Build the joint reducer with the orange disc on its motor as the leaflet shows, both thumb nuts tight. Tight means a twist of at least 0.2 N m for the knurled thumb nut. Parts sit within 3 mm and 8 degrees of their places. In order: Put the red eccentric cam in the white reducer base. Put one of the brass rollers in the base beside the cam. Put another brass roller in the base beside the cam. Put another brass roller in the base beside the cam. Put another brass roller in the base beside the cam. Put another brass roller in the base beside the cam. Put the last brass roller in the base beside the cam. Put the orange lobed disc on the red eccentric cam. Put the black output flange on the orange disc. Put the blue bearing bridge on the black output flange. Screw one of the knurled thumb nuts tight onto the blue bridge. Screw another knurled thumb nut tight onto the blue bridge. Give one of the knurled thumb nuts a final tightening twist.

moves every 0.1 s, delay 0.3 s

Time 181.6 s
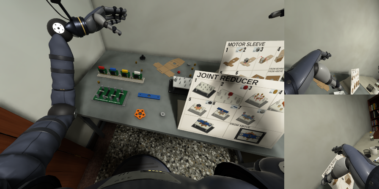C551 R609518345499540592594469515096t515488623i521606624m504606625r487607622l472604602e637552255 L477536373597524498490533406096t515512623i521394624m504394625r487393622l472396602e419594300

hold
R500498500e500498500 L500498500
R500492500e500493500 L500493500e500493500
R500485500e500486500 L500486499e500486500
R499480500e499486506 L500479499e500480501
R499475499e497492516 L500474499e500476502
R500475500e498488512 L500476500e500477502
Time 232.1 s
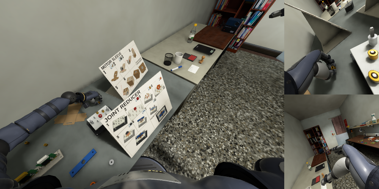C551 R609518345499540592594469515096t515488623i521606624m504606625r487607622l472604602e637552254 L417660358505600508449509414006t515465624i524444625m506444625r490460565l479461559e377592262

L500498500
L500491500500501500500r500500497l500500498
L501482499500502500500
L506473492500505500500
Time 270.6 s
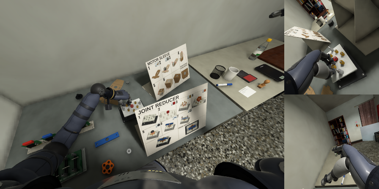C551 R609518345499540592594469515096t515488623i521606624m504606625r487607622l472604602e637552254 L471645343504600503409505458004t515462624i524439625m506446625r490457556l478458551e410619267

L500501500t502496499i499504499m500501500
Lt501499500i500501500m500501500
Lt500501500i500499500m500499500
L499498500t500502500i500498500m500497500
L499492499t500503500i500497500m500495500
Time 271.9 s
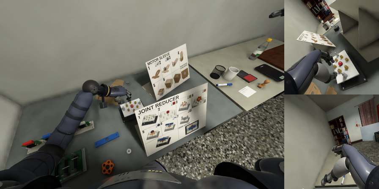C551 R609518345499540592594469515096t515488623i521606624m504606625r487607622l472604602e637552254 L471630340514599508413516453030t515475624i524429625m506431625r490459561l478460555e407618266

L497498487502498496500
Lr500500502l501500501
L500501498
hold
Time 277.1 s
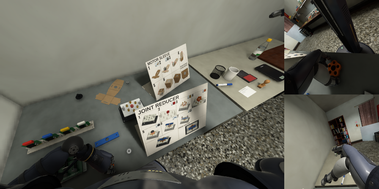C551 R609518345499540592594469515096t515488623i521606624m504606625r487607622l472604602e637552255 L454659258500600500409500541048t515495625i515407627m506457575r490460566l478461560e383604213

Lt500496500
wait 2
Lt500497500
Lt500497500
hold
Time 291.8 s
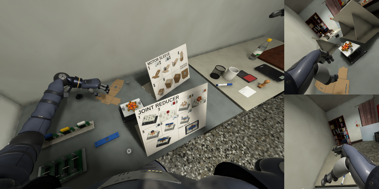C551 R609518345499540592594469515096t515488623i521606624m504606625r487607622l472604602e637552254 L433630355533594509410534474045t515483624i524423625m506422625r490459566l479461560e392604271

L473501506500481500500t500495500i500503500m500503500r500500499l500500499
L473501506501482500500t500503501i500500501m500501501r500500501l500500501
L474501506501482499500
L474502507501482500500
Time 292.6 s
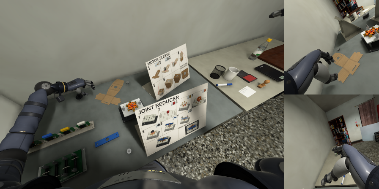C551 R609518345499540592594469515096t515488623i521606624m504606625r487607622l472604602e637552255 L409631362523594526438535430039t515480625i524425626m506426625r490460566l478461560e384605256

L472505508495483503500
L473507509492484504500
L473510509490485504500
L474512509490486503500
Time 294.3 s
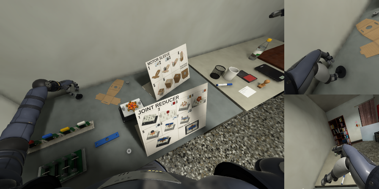C551 R609518345499540592594469515096t515488623i521606624m504606625r487607622l472604602e637552255 L374644371501600508493508401040t515480625i524426626m506426626r490460566l478461560e384600265

L501519500501500500500t500495500i500508499m500506500
L500516500t500495500i500507500m500505500
L500511500t500495500i500505500m500506500
Lt500495500i500505500m500506500
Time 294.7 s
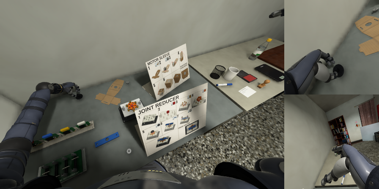C551 R609518345499540592594469515096t515488623i521606624m504606625r487607622l472604602e637552254 L374651371501600508493508401027t515475625i524434626m506431626r490460566l478461560e386602266

L500501499t500495500i500506500m500506500
Lt500495500i500506500m500506500
Lt500499500i500501500m500506500
Lt500495499i499504499m500502499
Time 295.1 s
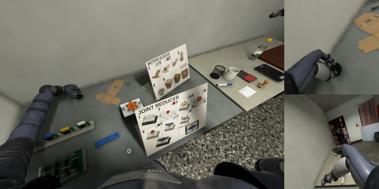C551 R609518345499540592594469515096t515488623i521606624m504606625r487607622l472604602e637552254 L374655371501600509492509401015t515469625i524441626m506438626r490460566l478461560e387603266

Lt501489496i498506497m500504497r500500498l501500498
Lt501485496i498507498m500504497r500500497
Ll501499497
L500498500t501488496r500500497l501500497
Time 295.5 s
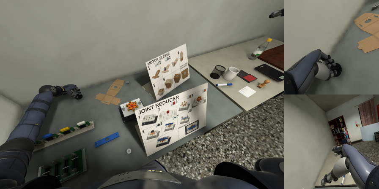C551 R609518345499540592594469515096t515488623i521606624m504606625r487607622l472604602e637552255 L374655371501600509493509401012t515469625i524443626m506441626r490460566l478461560e387603266

L500491500i499507497m499506497r500500497
L502483500501501500500r500500497l500500498
L512477497504504500500r500500497l500500498
L522474492507507499500
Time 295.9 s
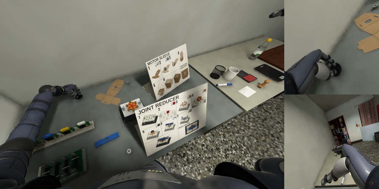C551 R609518345499540592594469515096t515488623i521606624m504606625r487607622l472604602e637552254 L374654371501600509493509401010t515467625i524443626m507441625r490460563l479461556e387603266

L527474489510509498500m500505498r500499497l500499498
L530477489512510497500t502486496l500499498
L532480489513512497500t503485496i498507498m500506498r500499498l500499498
L534482489511513497500t503483495i498508497m500507497r499499498
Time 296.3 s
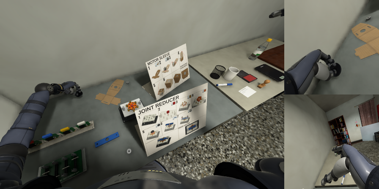C551 R609518345499540592594469515096t515488623i521606624m504606625r487607622l472604602e637552254 L381644369502599517485517403009t515467624i524444625m506441625r490460560l479461554e384603261

L538483488507515497500l500499499
L542485488503516498500t502484495i498509497r499499499
L544489488500517499500r500498499l500499499
L545492488499518500500
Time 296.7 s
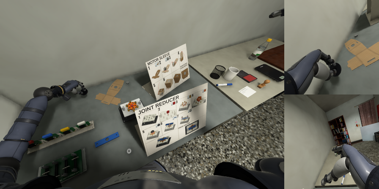C551 R609518345499540592594469515096t515488623i521606624m504606625r487607622l472604602e637552255 L396635365511594532469534411009t515466624i524443626m506441625r490459557l479459552e383605250

L544494488499518500500
L543496488499518500500
L543497489500518500500
L543497489500518500500
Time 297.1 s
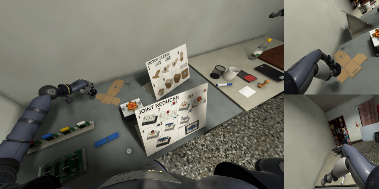C551 R609518345499540592594469515096t515488623i521606624m504606625r487607622l472604602e637552255 L416630359519594529447535423009t515466624i524443626m506441625r490457556l478458551e383605250

L543498488499518500500
L543499488499517500500
L546500488500517500500
L547500488500517501500
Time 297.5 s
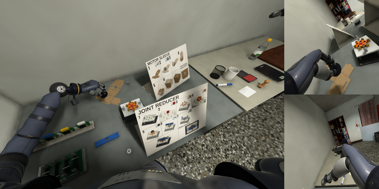C551 R609518345499540592594469515096t515488623i521606624m504606625r487607622l472604602e637552255 L436629354526594522428534440009t515466624i524443626m506441625r490457556l478458551e385607255

L545500488498516504500
L544500489496515508500
L543500489496513510500
L542502490497511511500
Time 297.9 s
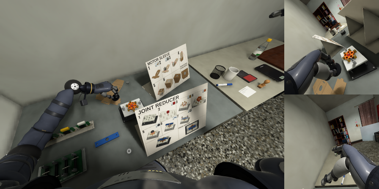C551 R609518345499540592594469515096t515488623i521606624m504606625r487607622l472604602e637552255 L456629348529595514414532461009t515466624i524443626m506441625r490457556l478458551e391609262

L539506490497510510500
L533510491498509508500
L519514495499506505500
L507514498
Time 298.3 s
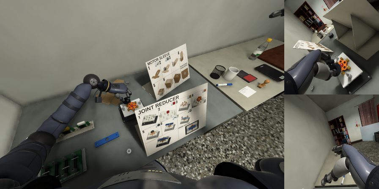C551 R609518345499540592594469515096t515488623i521606624m504606625r487607622l472604602e637552255 L475631344515599504404516477009t515466624i524443626m506441625r490457556l478458551e400608275

L501509499
hold
hold
hold
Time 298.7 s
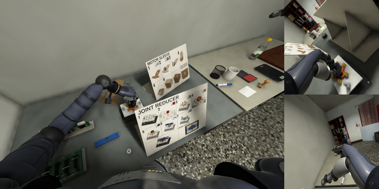C551 R609518345499540592594469515096t515488623i521606624m504606625r487607622l472604602e637552254 L482636342509600502402509484009t515466624i524443626m506441625r490457556l478458551e406609280

hold
hold
hold
L500501500500502500500
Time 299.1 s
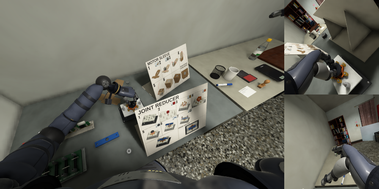C551 R609518345499540592594469515096t515488623i521606624m504606625r487607622l472604602e637552255 L482637342509600502402510484009t515466624i524443626m506441625r490457556l478458551e406609279

L499503500499504500500
L499503500498504500500
L499504500
L500504499
L500504499
L500503500
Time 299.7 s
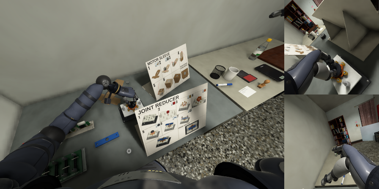C551 R609518345499540592594469515096t515488623i521606624m504606625r487607622l472604602e637552254 L481638342510600500401509488009t515466624i524443626m506441625r490457556l478458551e407609280

L500504500
L500503500
hold
hold
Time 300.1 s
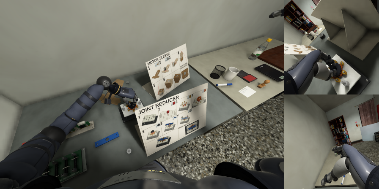C551 R609518345499540592594469515096t515488623i521606624m504606625r487607622l472604602e637552255 L481639342510600500401509488009t515466624i524443626m506441625r490457556l478458551e407609280

L500500500t501488496i498507497m500506497
Lt500496499i499502499m500502499
Lt500501500i500499500m500499500
L500498500t500502500i500498500m500498500
L500491500t500503500i500497500m500497500
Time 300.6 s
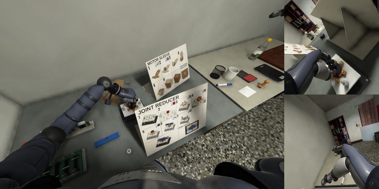C551 R609518345499540592594469515096t515488623i521606624m504606625r487607622l472604602e637552255 L481640342510600500401509488009t515466624i524443626m506441625r490457556l478458551e407610280

L500484499500499500500t500504500i500496500m500496500
L498476497501497498500t500511500i500486500m500488500r500502504l500502504
L495471495502494495500t500509500m500490500r500501503l500501503
L492474492502492494500r500502507l501502506
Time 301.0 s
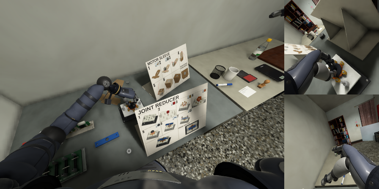C551 R609518345499540592594469515096t515488623i521606624m504606625r487607622l472604602e637552254 L481639342510600500401510488014t515469625i524441626m506439625r490457556l478458551e407609280

L491481488502492493500r500500504
L491489487501493494500r500500504l500500503
L492496489500496497500r500500502l500500502
L495500494500498499500r500500502l500500502
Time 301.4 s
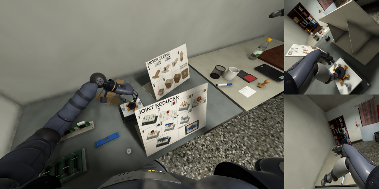C551 R609518345499540592594469515096t515488623i521606624m504606625r487607622l472604602e637552254 L480628340515599503403515480035t515478625i524428626m506428625r490458560l478460554e402608278

hold
Lr500500502
Lr500501501
hold
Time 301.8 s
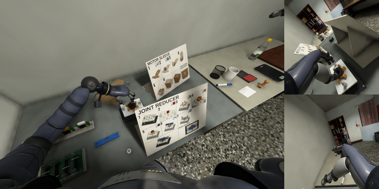C551 R609518345499540592594469515096t515488623i521606624m504606625r487607622l472604602e637552255 L477625335521598506406521474037t515479625i524427626m506428625r490459564l478461558e397609271

Lt500503501i499496501m500504498
Lt500513502i497485502m499517487
Lt500524500i496474500m499527469
Lt501528498i495473497m500524460
Lt501521497i494482496m501513466r500500501
hold
